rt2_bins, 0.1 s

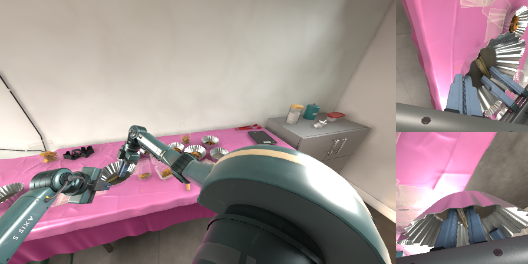R 614 -271 162, 13 55 -83, -97 25 1, 15. L 580 -189 180, 26 -51 -82, 36 -74 57, 2. Camera 76 -78 634, 45 -74 -49, -85 -52 0

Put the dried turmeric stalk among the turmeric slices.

0 128 128 128 128 128 128 230 128 128 128 128 128 128 255
